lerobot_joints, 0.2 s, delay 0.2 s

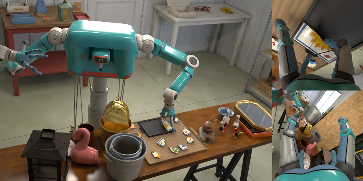R joints 8 49 26 116 131 -78 48, 352 -310 439, 20 98 -7, 98 -20 -5, 126, tips 0 -73 123, 72 0 123, 0 72 123, -72 0 123. L joints 0 73 -32 117 -123 74 -32, 269 448 32, -2 6 -100, 34 -94 -7, 54, tips 0 34 123, 92 0 112, 0 -33 123, -92 0 112. Torso joints 500. Base. Camera 1856 43 1215, -85 10 -51, 5 99 11
{"right_j1.pos": 8.1, "right_j2.pos": 49.3, "right_j3.pos": 26.1, "right_j4.pos": 115.8, "right_j5.pos": 131.5, "right_j6.pos": -78.5, "right_j7.pos": 47.9, "right_grip.pos": 100, "right_thumb_x.pos": 0.0, "right_thumb_y.pos": -72.6, "right_thumb_z.pos": 123.2, "right_index_x.pos": 72.4, "right_index_y.pos": 0.0, "right_index_z.pos": 123.3, "right_middle_x.pos": 0.0, "right_middle_y.pos": 72.4, "right_middle_z.pos": 123.3, "right_ring_x.pos": -72.4, "right_ring_y.pos": 0.0, "right_ring_z.pos": 123.3, "left_j1.pos": -0.2, "left_j2.pos": 73.3, "left_j3.pos": -31.7, "left_j4.pos": 117.3, "left_j5.pos": -123.5, "left_j6.pos": 74.1, "left_j7.pos": -32.1, "left_grip.pos": 43, "left_thumb_x.pos": 0.0, "left_thumb_y.pos": 33.8, "left_thumb_z.pos": 122.8, "left_index_x.pos": 91.8, "left_index_y.pos": 0.0, "left_index_z.pos": 112.4, "left_middle_x.pos": 0.0, "left_middle_y.pos": -33.3, "left_middle_z.pos": 123.2, "left_ring_x.pos": -91.8, "left_ring_y.pos": 0.0, "left_ring_z.pos": 112.4, "t1.pos": 499.9, "forward.pos": 0.0, "left.pos": 0.0, "turn_left.pos": 0.0}

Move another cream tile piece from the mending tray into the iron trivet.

{"right_j1.pos": 8.1, "right_j2.pos": 49.3, "right_j3.pos": 26.1, "right_j4.pos": 115.7, "right_j5.pos": 131.5, "right_j6.pos": -78.5, "right_j7.pos": 47.9, "right_grip.pos": 100, "right_thumb_x.pos": 0.0, "right_thumb_y.pos": -72.5, "right_thumb_z.pos": 123.2, "right_index_x.pos": 72.3, "right_index_y.pos": 0.0, "right_index_z.pos": 123.3, "right_middle_x.pos": 0.0, "right_middle_y.pos": 72.3, "right_middle_z.pos": 123.3, "right_ring_x.pos": -72.3, "right_ring_y.pos": 0.0, "right_ring_z.pos": 123.3, "left_j1.pos": 1.1, "left_j2.pos": 75.1, "left_j3.pos": -31.1, "left_j4.pos": 120.9, "left_j5.pos": -121.9, "left_j6.pos": 76.3, "left_j7.pos": -32.5, "left_grip.pos": 43, "left_thumb_x.pos": 0.0, "left_thumb_y.pos": 33.6, "left_thumb_z.pos": 122.8, "left_index_x.pos": 96.3, "left_index_y.pos": 0.0, "left_index_z.pos": 108.0, "left_middle_x.pos": 0.0, "left_middle_y.pos": -32.9, "left_middle_z.pos": 123.2, "left_ring_x.pos": -93.5, "left_ring_y.pos": 0.0, "left_ring_z.pos": 110.6, "t1.pos": 500.0, "forward.pos": 0.0, "left.pos": 0.0, "turn_left.pos": 0.0}
